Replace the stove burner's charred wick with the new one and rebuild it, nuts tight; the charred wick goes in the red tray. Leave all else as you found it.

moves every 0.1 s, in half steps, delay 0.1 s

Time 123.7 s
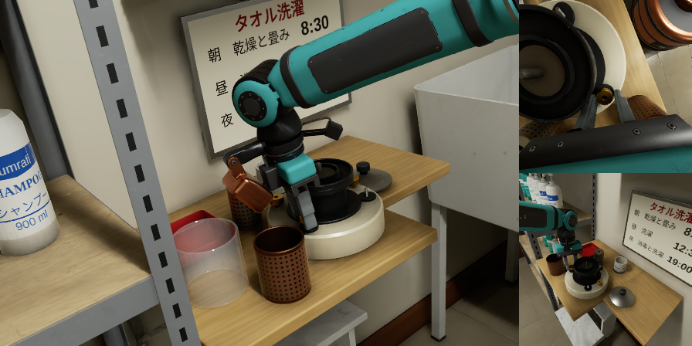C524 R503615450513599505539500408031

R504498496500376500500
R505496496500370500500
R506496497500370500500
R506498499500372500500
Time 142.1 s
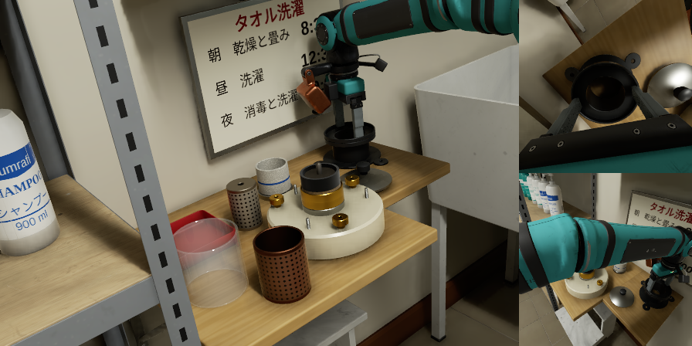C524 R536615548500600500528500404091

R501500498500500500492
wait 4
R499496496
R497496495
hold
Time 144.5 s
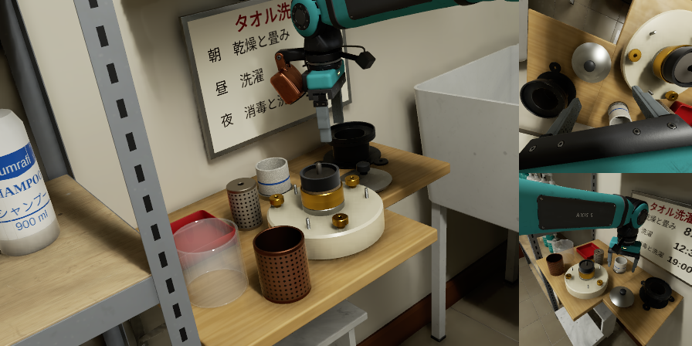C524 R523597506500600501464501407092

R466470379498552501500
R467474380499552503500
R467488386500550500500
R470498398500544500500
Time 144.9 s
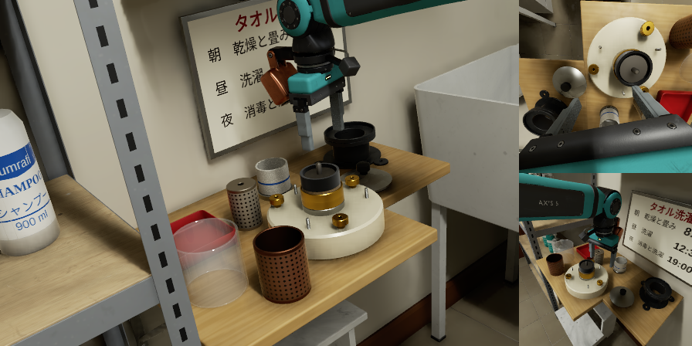C524 R517593485500600500437500423092

R476508420500534500500
R485510443499524501500
R493506468499514502500
R498502486
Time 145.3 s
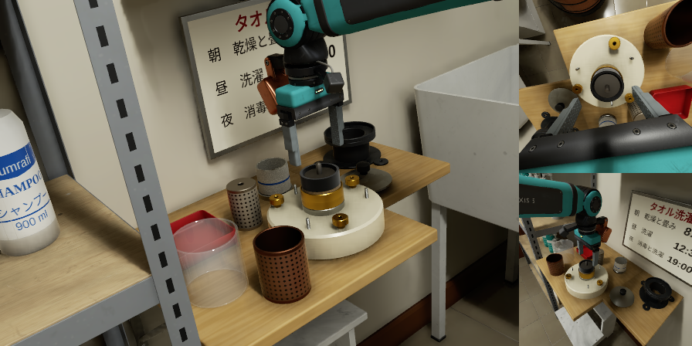C524 R512594470500600500420500440092

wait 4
R503498500
hold
hold
R503514500
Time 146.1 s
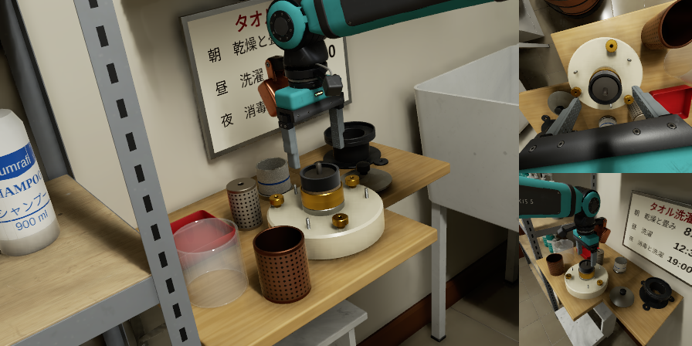C524 R512594469500600500419500441092

R504532501
R503552502
R502564501
R501570498
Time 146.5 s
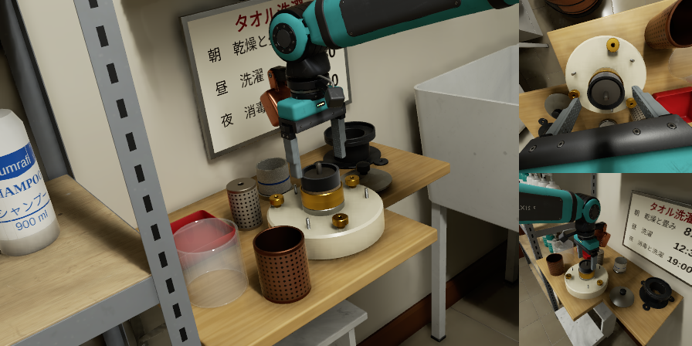C524 R513600469500600500419500441092

R501566498
R501554498
R503538500
R503520500
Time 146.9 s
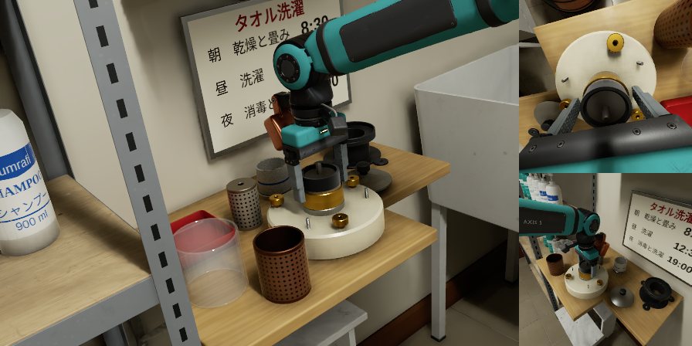C524 R513612469500600500419500441092

R501508498
hold
hold
R503498500500500500473
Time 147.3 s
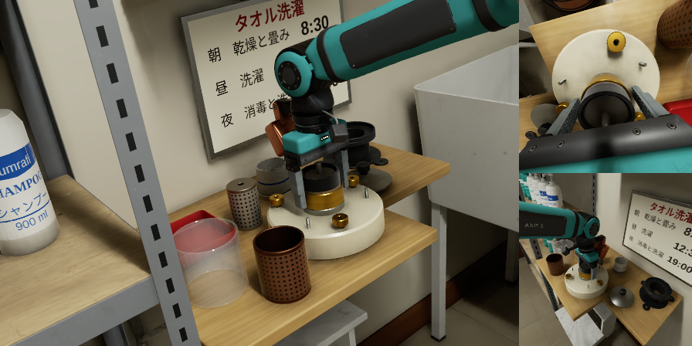C524 R513614469500600500419500441092

hold
hold
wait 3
R501488498
R501480498
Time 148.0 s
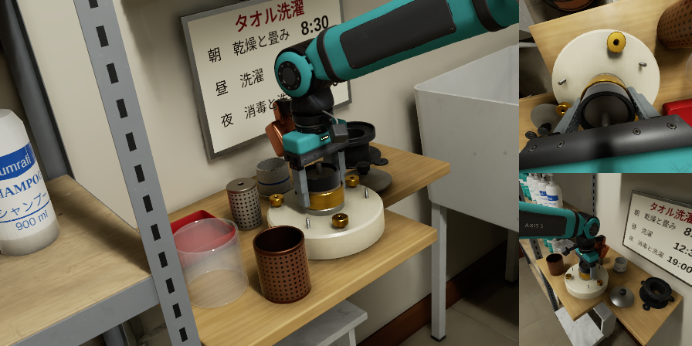C524 R513614469500600500419500441076

R501468498
R503458500
R503446500
R503432500
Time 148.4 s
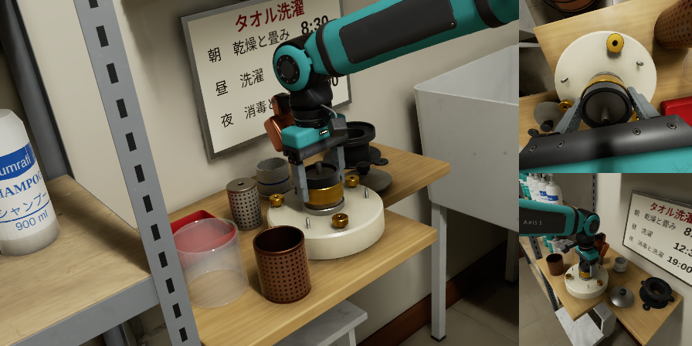C524 R513610469500600500419500441076

R503426500
R503424500
R503432500
R503442500
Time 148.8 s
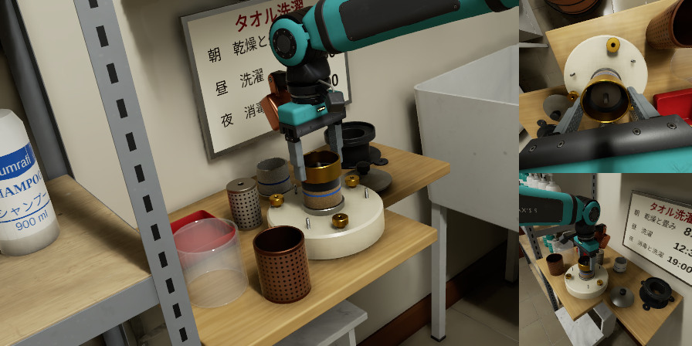C524 R513599469500600500419500441076

R501466498
R500488500
hold
hold
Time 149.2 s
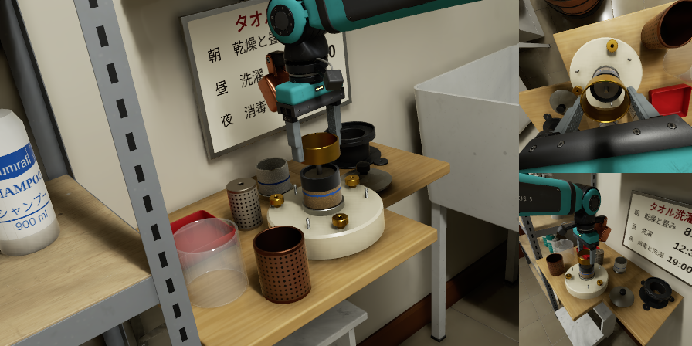C524 R513592469500600500419500441076

hold
hold
R499486504500496500500
R495478514500488500500
R483480537500474500500
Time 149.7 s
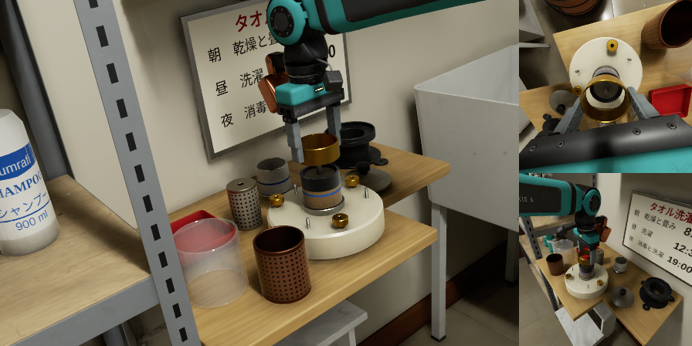C524 R513592469500600500419500441076

R472490559500458500500
R458510585500440500500
R451524600500428500500
R446538609501422502500
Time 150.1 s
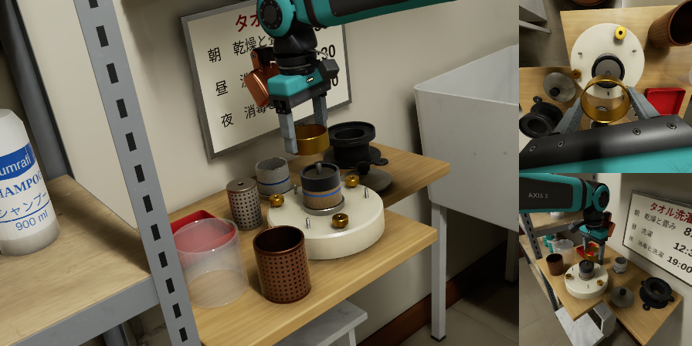C524 R508590478500600500435500424076

R447546611501420502500
R447550611501420502500
R449550609500422500500
R454546599500428500500
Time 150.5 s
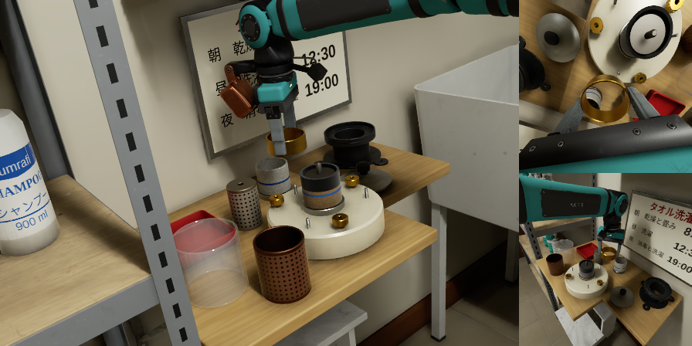C524 R500597495500600500471500404076

R462542583502438500500
R475540556502458502500
R485538531502476502500
R494526513500490500500
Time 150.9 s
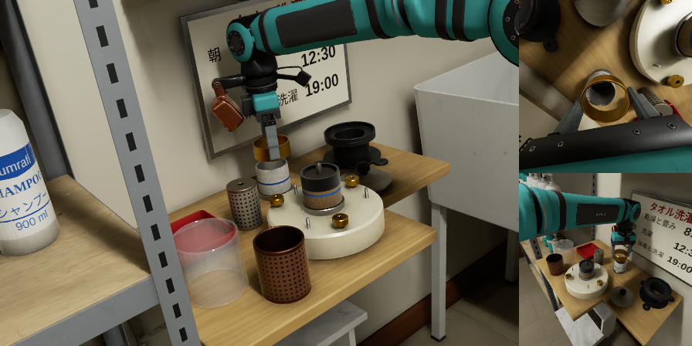C524 R491606513500600500515500401076

R499512504500496500500
hold
hold
hold
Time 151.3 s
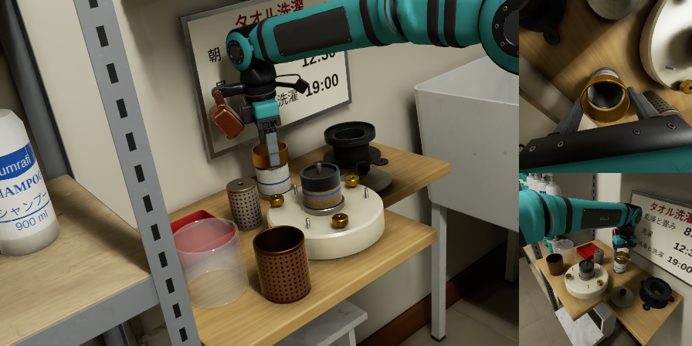C524 R490610515500600500519500402076

hold
R498504498
R498512500
R498518500
R500518500
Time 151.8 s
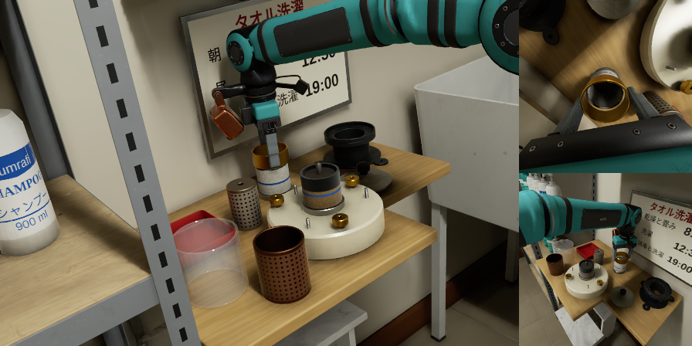C524 R490611515500600500519500402076

R500512498
hold
hold
hold
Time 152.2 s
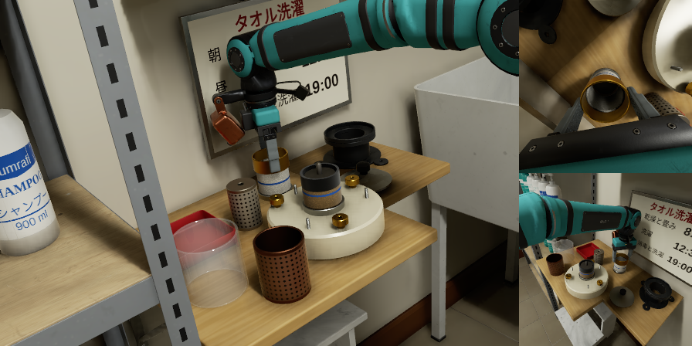C524 R490613515500600500519500402076

R500516498
R500534498
R500548498
R502554498
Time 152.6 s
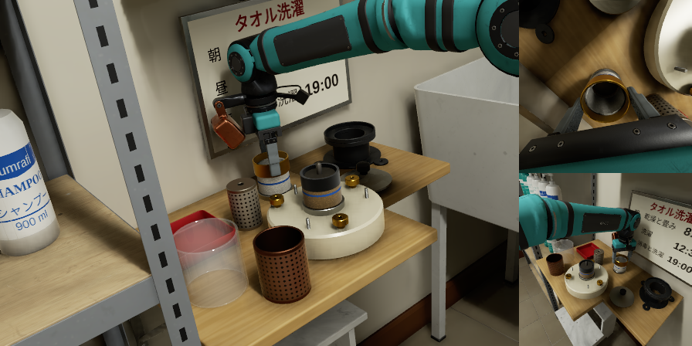C524 R490617515500600500519500402076

R502548498
R502540498
R500534498
R500530498
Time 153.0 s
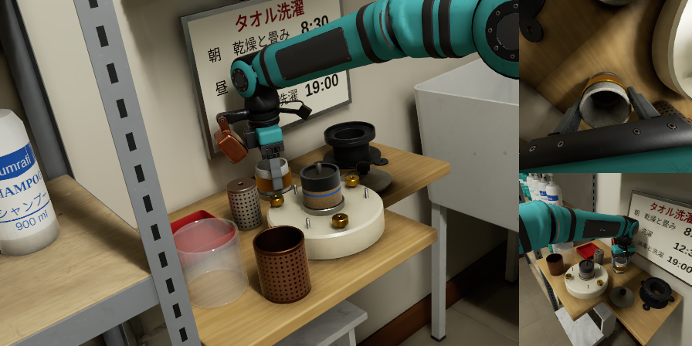C524 R490624515500600500519500402076

R500528498
R502528498
hold
hold
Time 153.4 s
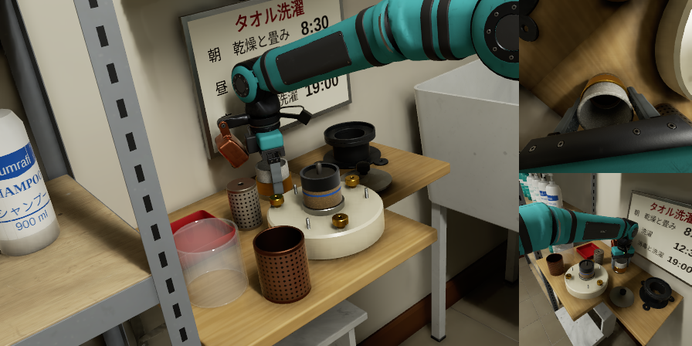C524 R490626515499600500519500402076

R500514498
R500502498
R500500498
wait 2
R502500498500500500516
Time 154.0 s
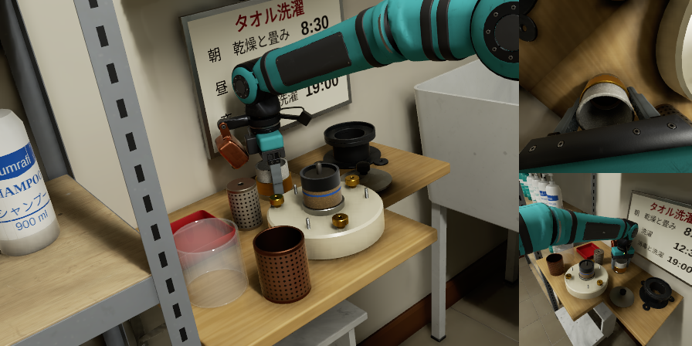C524 R490627515500600500519500402076

hold
hold
hold
R500492498
R500478498
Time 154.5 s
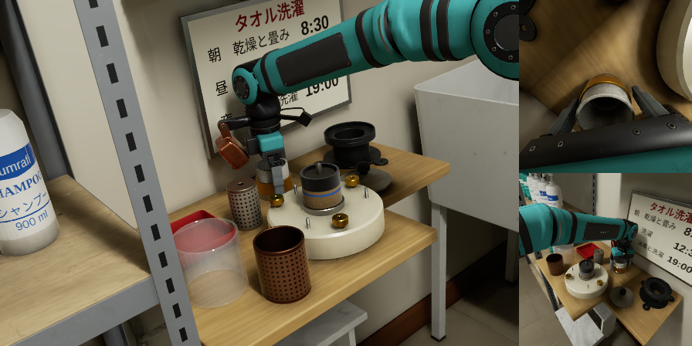C524 R490627515500600500519500402092

R500456498
R502426498
R503402496500502500500
R509402483500512500500
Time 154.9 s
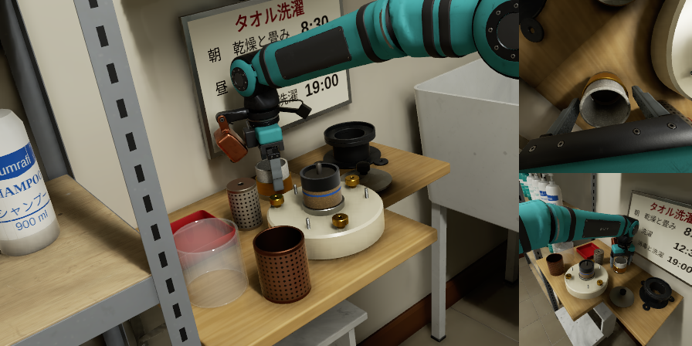C524 R490621515500600500519500402092

R519416463500524500500
R534434435500544500500
R544446409500562500494
R553450391500576500500
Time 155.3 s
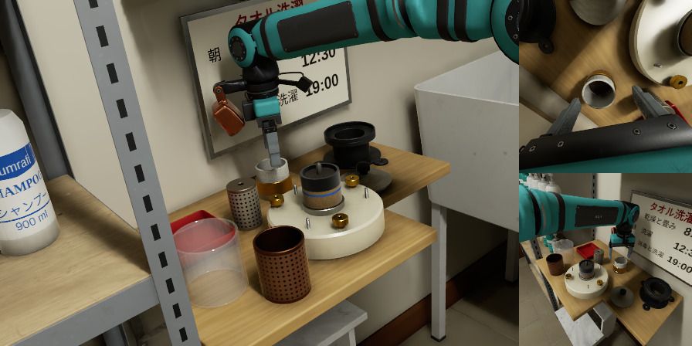C524 R493607509500600500506500400092

R556454384500582500500
R558458382500584500500
R560462383500584500500
R556470388500578500500
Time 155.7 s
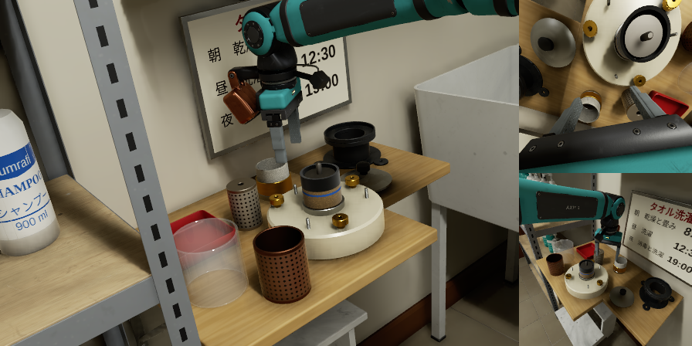C524 R501600493500600500466500406086

R551476398500570500500
R540484421499556498500
R529490443499540499500
R515494468499522499500
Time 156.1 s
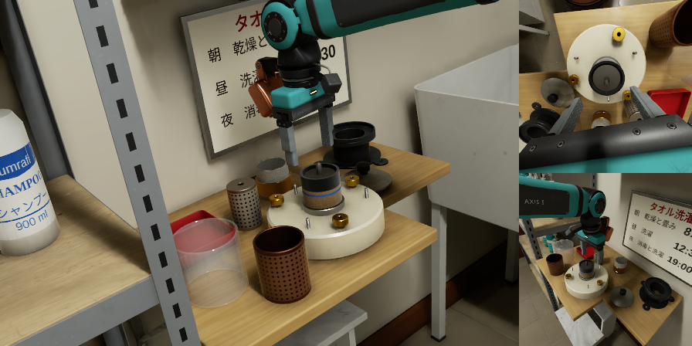C524 R511595473500600501425500433086

hold
hold
hold
R503514500499500502500
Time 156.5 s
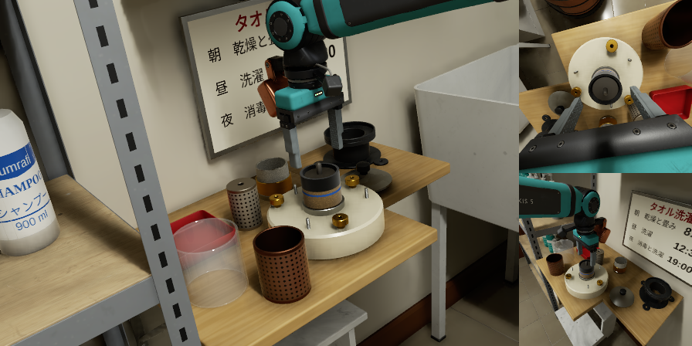C524 R512594469501600500419501441086

R503532500
R503552500
R502560501
R501554498
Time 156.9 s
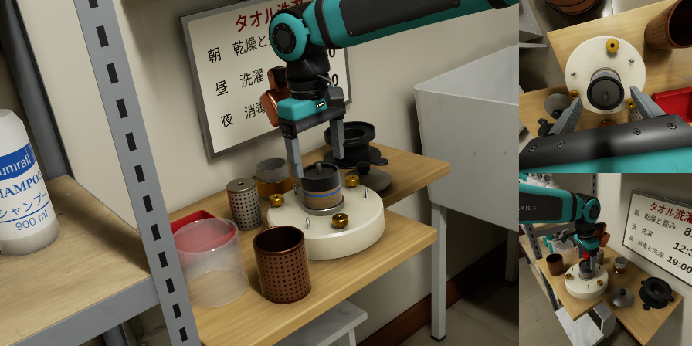C524 R513600469500600500419500441086

R501540498
R501522498
hold
hold
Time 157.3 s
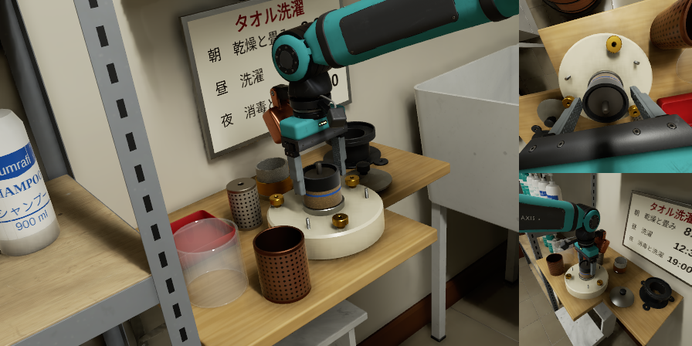C524 R512607469500600500419500441086

hold
R501498498500500500471
hold
hold
hold
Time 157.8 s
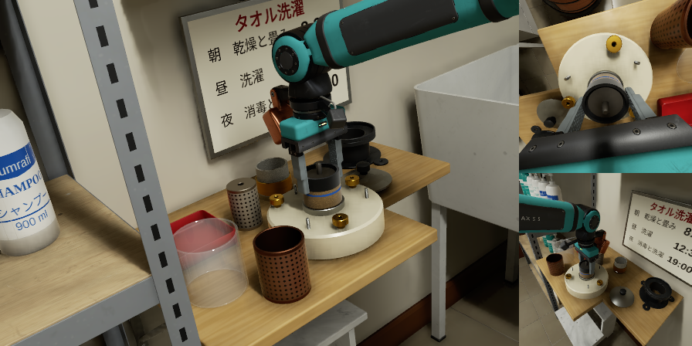C524 R512607469500600500419500441068

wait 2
R503490500
R503482500
R503474500
R503462500
R501450498
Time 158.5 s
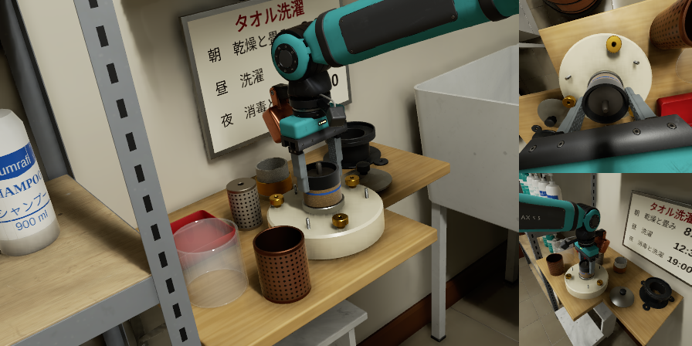C524 R512606469500600499419500441068

R501430498
R501420498
R503416500
R503414500
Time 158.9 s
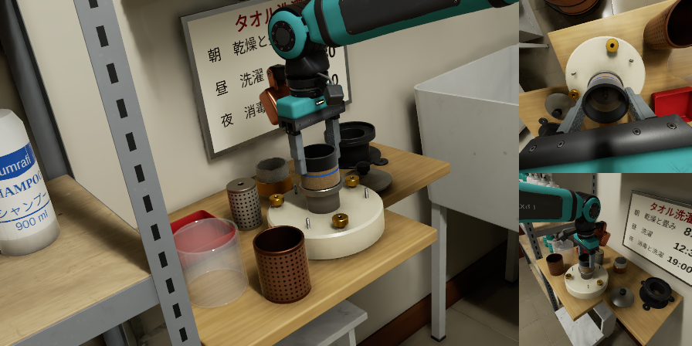C524 R512596469500600500419500441068

R503414500
R501426498
R500456500
R500480500
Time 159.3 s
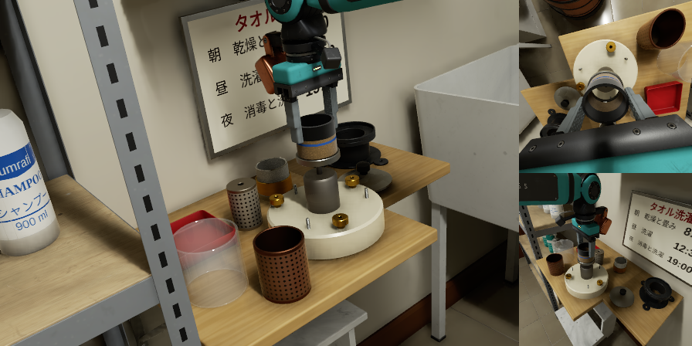C524 R513583469500600500419500441068

hold
hold
hold
R491494499
R474490498
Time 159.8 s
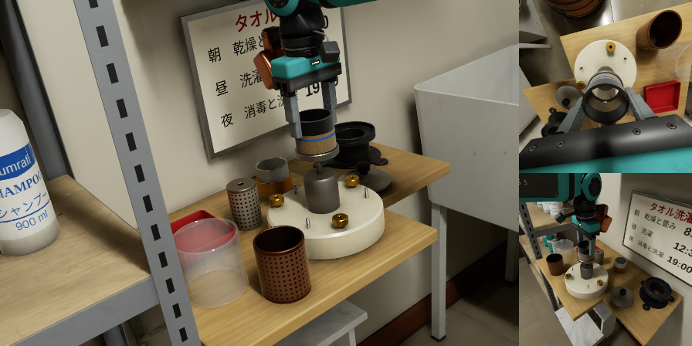C524 R512582469500600500419500441068

R444494501
R417502501
R393514504
R380524502
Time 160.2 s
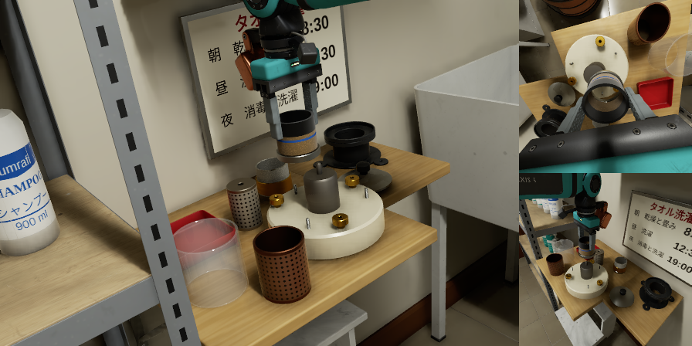C524 R502581469500600500419500441068

R374532502
R374536502
R373540504
R376542503
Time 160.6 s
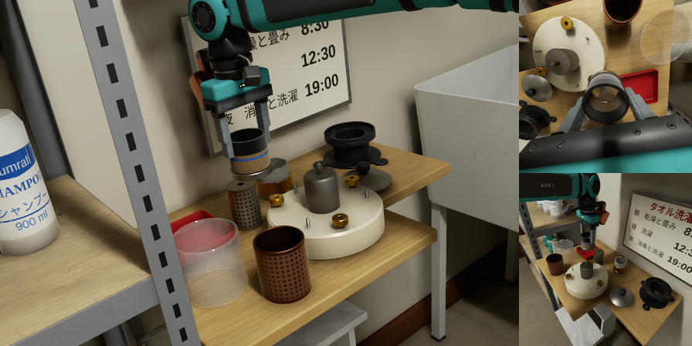C524 R480587470501600500419500441068

R380552504
R389560503
R402572502
R416576503
